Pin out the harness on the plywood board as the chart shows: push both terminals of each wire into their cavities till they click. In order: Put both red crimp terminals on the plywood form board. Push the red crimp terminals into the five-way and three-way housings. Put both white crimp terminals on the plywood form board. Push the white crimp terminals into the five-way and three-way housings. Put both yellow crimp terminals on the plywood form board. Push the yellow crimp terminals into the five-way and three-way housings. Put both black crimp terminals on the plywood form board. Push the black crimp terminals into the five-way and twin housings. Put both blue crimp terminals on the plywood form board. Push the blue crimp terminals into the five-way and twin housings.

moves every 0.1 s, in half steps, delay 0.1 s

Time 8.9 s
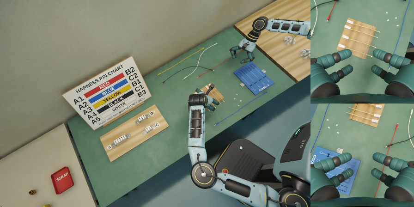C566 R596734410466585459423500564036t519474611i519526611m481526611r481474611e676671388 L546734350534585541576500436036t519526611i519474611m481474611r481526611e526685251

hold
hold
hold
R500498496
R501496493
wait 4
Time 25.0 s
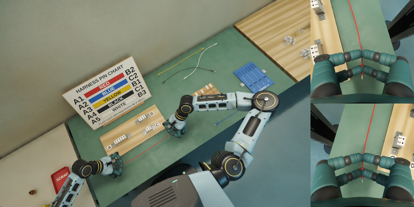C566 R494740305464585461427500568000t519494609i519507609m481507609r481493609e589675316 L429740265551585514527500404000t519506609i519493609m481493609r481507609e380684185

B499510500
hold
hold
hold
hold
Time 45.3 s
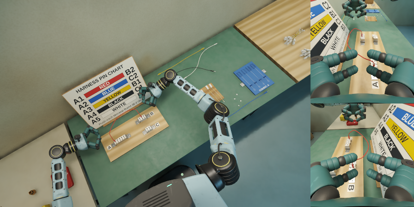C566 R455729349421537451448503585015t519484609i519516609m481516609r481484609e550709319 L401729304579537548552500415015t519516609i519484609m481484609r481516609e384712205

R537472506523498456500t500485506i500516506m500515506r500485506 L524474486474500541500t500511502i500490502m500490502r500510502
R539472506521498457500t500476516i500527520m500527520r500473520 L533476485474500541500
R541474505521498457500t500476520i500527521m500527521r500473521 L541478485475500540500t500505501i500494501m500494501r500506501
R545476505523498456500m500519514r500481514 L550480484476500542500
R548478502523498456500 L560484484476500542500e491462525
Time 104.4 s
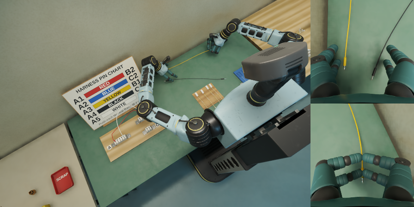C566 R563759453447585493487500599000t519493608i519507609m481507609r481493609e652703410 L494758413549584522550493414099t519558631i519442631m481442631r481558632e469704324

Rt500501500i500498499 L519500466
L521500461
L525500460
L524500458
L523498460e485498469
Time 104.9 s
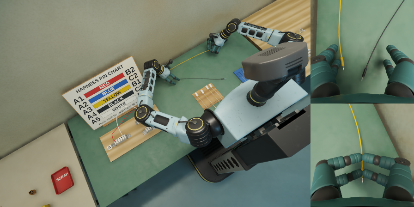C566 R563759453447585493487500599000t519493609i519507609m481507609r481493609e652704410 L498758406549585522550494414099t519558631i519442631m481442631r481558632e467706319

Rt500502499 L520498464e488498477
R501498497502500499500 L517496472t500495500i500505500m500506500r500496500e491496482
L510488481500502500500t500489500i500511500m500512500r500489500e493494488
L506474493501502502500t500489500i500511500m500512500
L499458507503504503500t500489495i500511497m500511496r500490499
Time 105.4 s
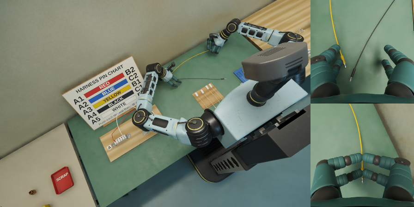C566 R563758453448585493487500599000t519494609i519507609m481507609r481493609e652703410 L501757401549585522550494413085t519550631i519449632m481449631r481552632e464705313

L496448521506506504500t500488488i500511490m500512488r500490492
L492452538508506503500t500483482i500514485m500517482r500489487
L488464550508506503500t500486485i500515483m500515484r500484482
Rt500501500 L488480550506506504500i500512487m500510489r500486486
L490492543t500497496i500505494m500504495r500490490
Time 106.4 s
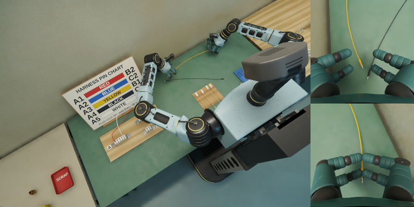C566 R563758453448585494487499599000t519494609i519507609m481507609r481493609e652703410 L499749412547585524545500411034t519525610i519475611m481475611r481525612e467702322

Ri500499499
Lt500501500
Lt500498498i500501498m500502498r500498498
L500506500500496500500t500489498i500509498m500511498r500490498
L501516502500490500500t500489499i500510498m500511499r500490498
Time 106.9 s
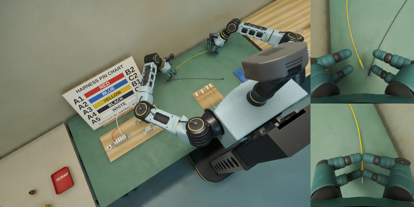C566 R563758453448585494487499599000t519494609i519507609m481507609r481493609e652703410 L499749412547585524546500411034t519525610i519475610m481475610r481526610e467702322

L500528506500482500500t500498499i500502498m500502499r500498498
L501538508502474499500t500496497i500507496m500507496r500493496
L500544511502468499500t500499499i500502499m500502499r500498499
L499548509502464499500t500494498i500507497m500507497r500493497
L499548509500462500500t500493497i500510495m500510495r500491495
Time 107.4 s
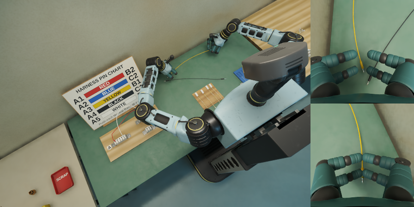C566 R563758453448585494487499599000t519494609i519507609m481507609r481493609e652703410 L499755414543585531558500418016t519516607i519484607m481485607r481516607e467704321

L499548507500462500500t500493496i500510494m500510494r500490494
L498540505500466500500t500503503i500498504m500497504r500502504e501510491
L498530501503474501500t500505504
L497518499503482501500
Lm500496502
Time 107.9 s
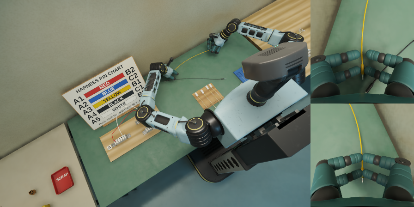C566 R563759453448585493487499599000t519494609i519507609m481507609r481493609e652703410 L498764415535585539574500433011t519514609i519487608m481488608r481513608e468707318

L499502498
Li500499500r500502501
Lm500498501
hold
Lr500503501
Lm500498501
L499498498t500496500i500504500m500502501r500498501
Ri500498499 Lt500495500i500505500m500504501r500496501
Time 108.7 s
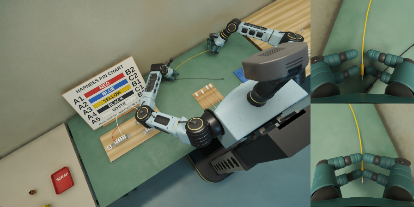C566 R563758453448585494487499599000t519494609i519507609m481507609r481493609e652703410 L498764416534585541577501436014t519515609i519485609m481486608r481515608e467707318

Lt500495500i500505500
L501498497t500495500i500505500m500505500r500495500
Lt500495500i500505500m500505500r500495500
Lt500495500i500505500m500505500r500495500
Li500504500m500505500r500495500
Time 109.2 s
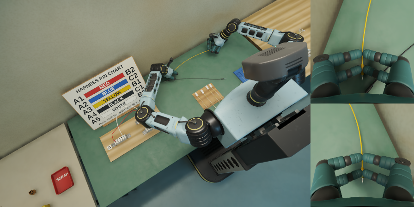C566 R563758453448585494487499599000t519494609i519507609m481507609r481493609e652703410 L498764416534585541576501436000t519507609i519492609m481492609r481508609e467707318

Lt500499498i500502498m500502498r500498498
Lm500501498r500499498
R501498497500494500500 L500496496500506500500
R504496494498484501500 L501492493500516500500t500499499
R507492491498472501500 L502484488500528500500
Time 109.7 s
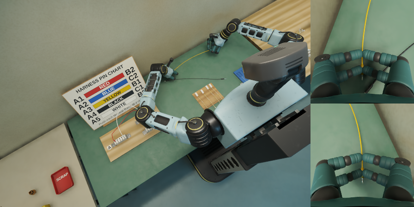C566 R563758453448585493486500599000t519494609i519507609m481507609r481493609e652703410 L498764415534585540576501435000t519506608i519493609m481493608r481507608e467707318

R509490485500460500500 L505480485500536500500m500501499
R510490483500454500500 L506476483500542500500
R510488481500450500500 L508476482500546500500
R510488481500448500500 L510474481500548500500i500502499
R510488481500448500500 L510474483500548500500
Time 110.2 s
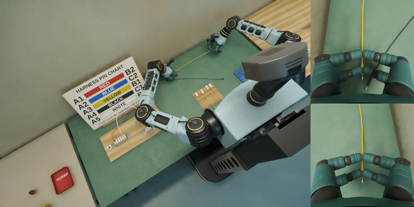C566 R565757451451585479460500591000t519494609i519507609m481507609r481493609e649704411 L499760412543585531557501418000t519506608i519493609m481493608r481507608e467706319

R510490481499448498500 L512472482499548498500
R507488480500450500500e465494514 L514474481499548498500
R509478475500460500500e481486512 L515466479500538500500
R512464471 L518458475
R516452470 L518450471
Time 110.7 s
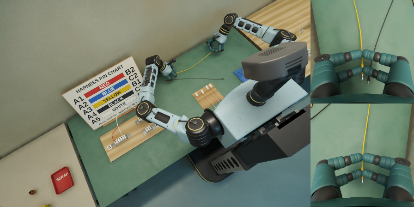C566 R567754447460585464433500574000t519494609i519507609m481507609r481493609e644703413 L502755409550585517530501405000t519506608i519493609m481493608r481507608e469704323

R517446467 L518448469
R514458475 L514458475
R508474484 L508474484
L503488492
hold
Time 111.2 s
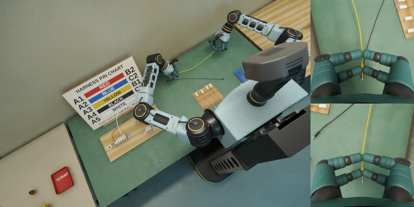C566 R569747442462585464431499572000t519494609i519507609m481507609r481493609e649700412 L504747405550585515527501404000t519506608i519493609m481493608r481507608e466702320

hold
Ri500499499
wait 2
R502490480 L502490478
R504478457499498498500 L503478455e479488465
R507462428 L506462424e467482440
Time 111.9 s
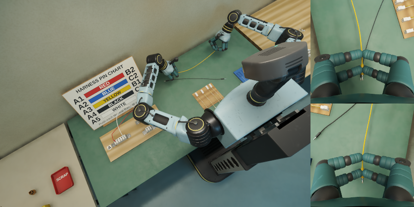C566 R570746441462585463431500572000t519494609i519507609m481507609r481493609e649699412 L504746403551585515528501404000t519506608i519493609m481493608r481507608e466702320

R509450406500496500500 L507452400e461474421
R509444390500496500500i500498499 L509444384497502499500e462474407
R511442383498494501500 L508442378
R510442381 L510442375
R510442381497494499500 L510440375i500501499
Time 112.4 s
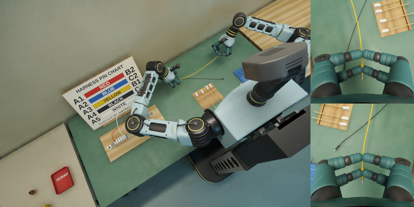C566 R571737423463585463429499571000t519494609i519507609m481507609r481493609e659696409 L506737384550585515528501404000t519506608i519493609m481493608r481507608e459697304

R512442381 L510440375
R511442385497494499500 L508442378
R511450400 L509452395
R509460421 L507462417497504497500
R506476450 L507476448
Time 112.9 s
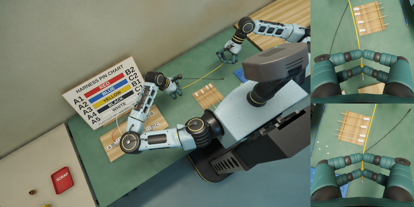C566 R573726402464585462427500569000t519494609i519507609m481507609r481493609e666691405 L507726362550585515528501404000t519506608i519493609m481493608r481507608e456690283

Li500502499
hold
R500498496500498500500
L501498497500500500500
hold
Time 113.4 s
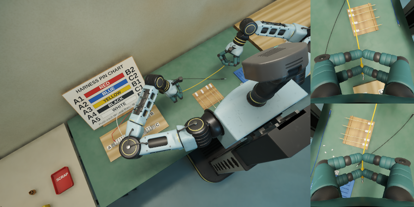C566 R574724397465585461427501568000t519494609i519507609m481507609r481493609e667689404 L508724357552585513526499403000t519506608i519493609m481493608r481507608e457687278

hold
B499502500
B498507500
B496515500
B493523500
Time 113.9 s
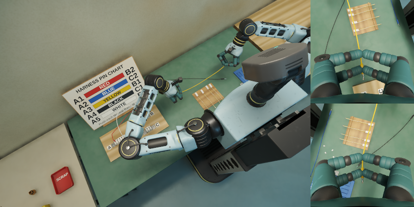C566 R573724396464585461426500568000t519494609i519507609m481507609r481493609e666689404 L507724356551585513526499404000t519506608i519493609m481493608r481507608e456687277

B490531500
B488538500
B486545500
B484551500
B482556500
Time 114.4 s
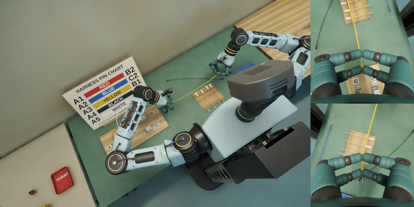C566 R559724381465585461426500568000t519494609i519507609m481507609r481493609e654689390 L493724341551585513526499404000t519506608i519493609m481493608r481507608e444687263

B481560500
B480564500
B480567500
B479569500
B478570500
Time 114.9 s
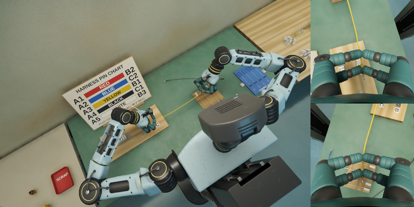C566 R536724355465585461427501568000t519494609i519507609m481507609r481493609e632689365 L470724315551585514526500404000t519506608i519493609m481493608r481507608e421687238

B478570499
B479568499
B480566500
B480563500
B481559500
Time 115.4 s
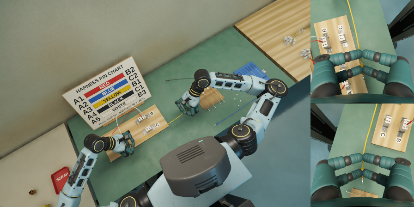C566 R511724326465585461427501568000t519494609i519507609m481507609r481493609e607689336 L445724286551585514526500403000t519506608i519493609m481493608r481507608e396687210

B483554500
B485549500
B487543500
B489536500
B491528500
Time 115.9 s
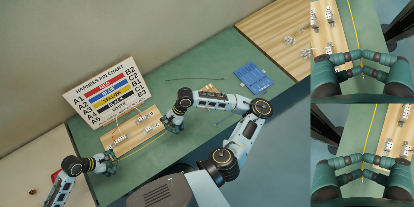C566 R492724305465585461427501568000t519494609i519507609m481507609r481493609e587690314 L426724266552585514526500403000t519506608i519493609m481493608r481507608e376687188

B493520500
B496513500
hold
hold
hold
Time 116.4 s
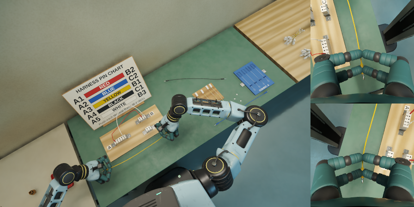C566 R487724299465585461427501568000t519494609i519507609m481507609r481493609e581689307 L421724260552585514526500403000t519506608i519493609m481493608r481507608e370687180

hold
hold
hold
hold
hold
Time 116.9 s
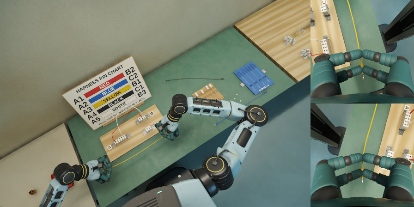C566 R487724300465585461427501568000t519494609i519507609m481507609r481493609e581689307 L421724260551585513526500403000t519506608i519493609m481493608r481507608e370687180

R502502499 L502502499
R501518497502496499500 L501518497501504502500
R500538496502490499500 L503538497501510502500
R497566493502482499500t500500499 L503566497501518502500
R494588491504474498500i500499499 L504588498500526504500
R489602489504468498500 L501602497500534504500
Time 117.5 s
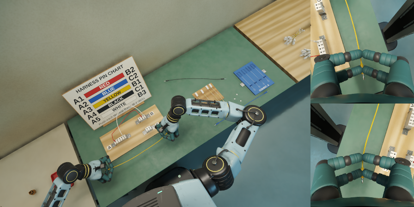C566 R487730299467585460423500564000t519494608i519507609m481507609r481493609e580691307 L421730260552585511520500402000t519506608i519493609m481493608r481507608e370688181

R485606489506462498500 L499604498500538506500
R478592488506458498500t500501500 L495592498500542506500
R471572486507456497500 L494574500500544506500
R464546485507454497500i500498499 L490548502501548508500
R459524484508452499500 L491526504501548508500
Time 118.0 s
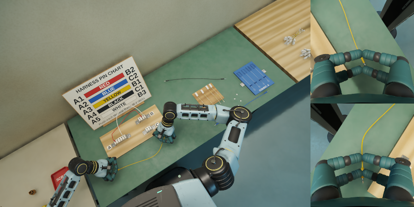C566 R483748297480587455409500541000t519493608i519507608m481507609r481493609e571701310 L421748260550587497494500400000t519506608i519493609m481493608r481507608e371696187

R455510484508452499500 L489510505501548508500
R453502485508452499500 L488502507503548507500
R450500484508452499500t500501499 L488500507503548507500
R446500483506452500500 L489500509503550507500
R445500481506452500500 L491500510503550507500
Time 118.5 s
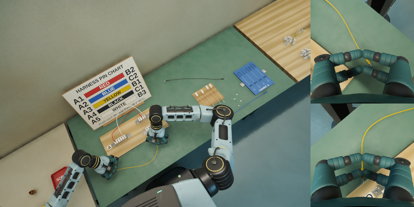C566 R474751295496589455400500510000t519494608i519507608m481507609r481493609e555707314 L418751261542589483462500407000t519506608i519493609m481493608r481507608e371700196

R445500481507452501500 L492500512503550507500e506502547
R447502481507452501500 L495502513504548505500e507498549
R448502483507452501500 L499502513504548505500i500501499
R449504482507452501500 L503504514505548507500
R451504481508452503500 L508504514505548507500
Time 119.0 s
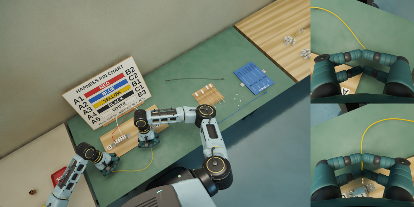C566 R464751292510591459403500477000t519494608i519507608m481507609r481493609e537708316 L416751263532591473434500425000t519506608i519493609m481493608r481507608e373700205

R456504481508452503500e424486494 L515504515505548507500
R461504484508456503500 L518506518506546504500
R468516496505468502500 L511518521503534503500
R474532511503480503500 L500532526503520501500i500502499
R482546518 L493546525
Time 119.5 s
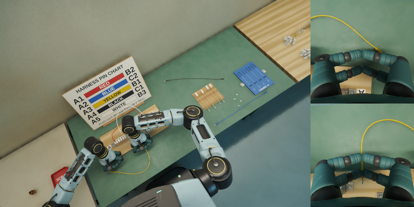C566 R456753289519592467413500451000t519494608i519507608m481507609r481493609e522707315 L418753267520592468415500447000t519506608i519493609m481493608r481507608e375701214

R488554518 L491552521
R494542511 L495542513
hold
hold
hold
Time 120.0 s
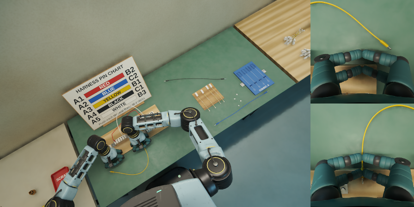C566 R453761292519593468414500449000t519494608i519507608m481507609r481493609e519708313 L416761270520592467414500449000t519506608i519493609m481493608r481507608e377704217

hold
hold
hold
hold
hold
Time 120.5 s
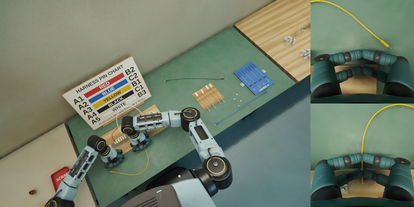C566 R453761292519593468414500449000t519494608i519507608m481507609r481493609e520709313 L416761270519593468414500449000t519506608i519493609m481493608r481507608e377704217

L504498498
hold
hold
hold
L501486491500492500500
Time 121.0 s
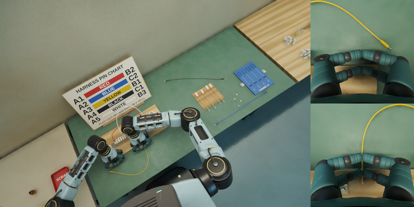C566 R453761292519593468414500449000t519494608i519507608m481507609r481493609e520709313 L417761270519593468414500449000t519506608i519493609m481493608r481507608e377704217

L499472481499484498500t500504501i500497501m500496501r500504501
L496456469496472495500t500513502i500487502m500487502r500512502
L495446461495462493500t500517502i500483502m500482502r500518502
L495444457494456491500t500515501i500484501m500484502r500516502
L496448458494452491500r500510501
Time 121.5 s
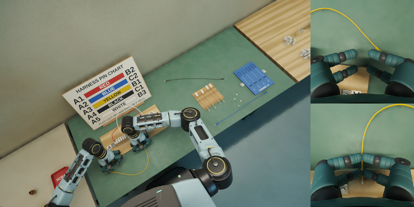C566 R453761292519593468414500449000t519494608i519507608m481507609r481493609e520709313 L416755266526592470423501436023t519520611i519481611m481480610r481520610e375702212

L496454463494452491500t500504500
L497460467493450492500
L497468471493450492500
L498476475492450490500
L498484479494452490500
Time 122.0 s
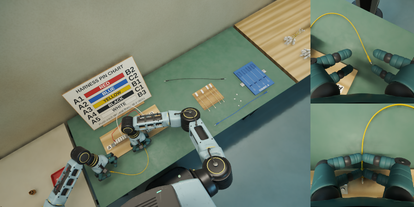C566 R453761292519593468414500449000t519494608i519507608m481507609r481493609e520709313 L415747259539589478448502415036t519526611i519474611m481474611r481526611e371699199

L498492484494452491500
L499500487494452491500
L501510491494452491500
L500518496495462493500
L500524496498474494500
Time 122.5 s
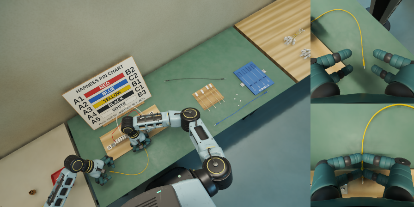C566 R453761292519593468414500449000t519494608i519507608m481507609r481493609e520709313 L415746257550586489478501402036t519526611i519474611m481474611r481526611e370696189

L501520497499484498500
hold
hold
L502500499500500500500
hold
hold
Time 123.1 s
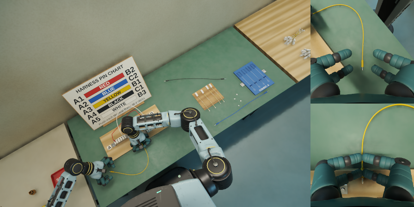C566 R453761292519593468414500449000t519494608i519507608m481507609r481493609e520709313 L415749257552585493487500401036t519526611i519474611m481474611r481526611e371696186

L504506498t500496498i500504498m500504498r500496498
L504516498t500490498i500510498m500510498r500490498
L506528498t500490499i500510499
L506538498t500497499i500502499m500501499r500499499
L506544498t500494497i500508496m500506496r500494496
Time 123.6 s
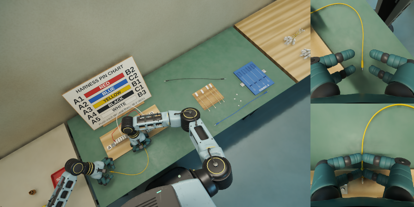C566 R453761292519593468414500449000t519494608i519507608m481507609r481493609e520709313 L415751257552585493487500401021t519518609i519481609m481481609r481519609e371697186

L506546498500498500500t500498499i500503498m500503498r500497498
L504548498t500495498i500508496m500509496r500491496e502510506
L504546498t500501502i500500502m500501502r500499502
L504540498t500499500i500502500m500502500r500498500
L502530499t500502502i500497503m500498503r500502503
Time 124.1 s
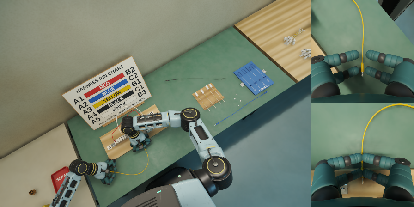C566 R453761292519593468414500449000t519494608i519507608m481507609r481493609e520709313 L416760256553585493487500401010t519514607i519488606m481487606r481513606e371699187

L502518499500500500500t500501501
hold
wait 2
L502500499
L502496499t500495500i500505500m500504501r500496501
hold
